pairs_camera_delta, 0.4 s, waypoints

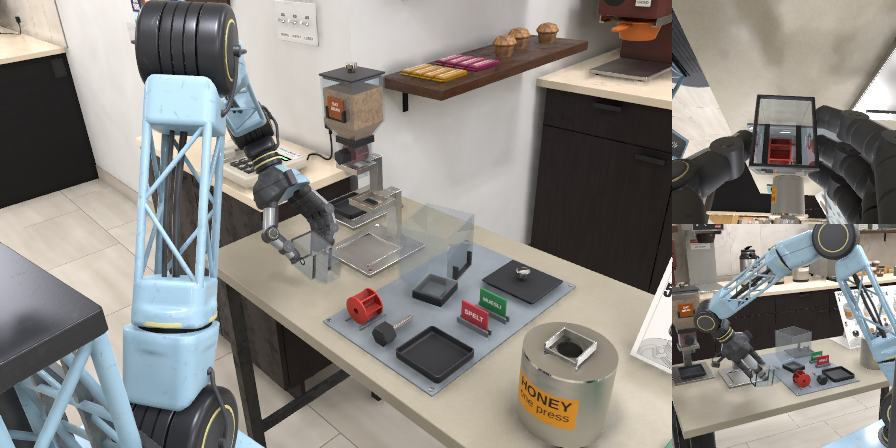R -60 44 1218, 44 90 -2, 75 -35 56, 50, tips 0 -38 175, 30 36 178, 0 36 178, -30 36 178. Base. Camera 697, -6 -88 -47

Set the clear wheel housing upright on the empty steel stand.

position x=+35 y=-94 z=-18 rotation rx=+22.2 ry=-10.2 rz=+16.0 grip=-15 thumb thumb_x=+0 thumb_y=+19 thumb_z=-5 index index_x=+0 index_y=-11 index_z=-2 middle middle_x=+0 middle_y=-10 middle_z=-2 ring ring_x=+0 ring_y=-11 ring_z=-2 | base forward=+0 left=+0 turn_left=+0.0
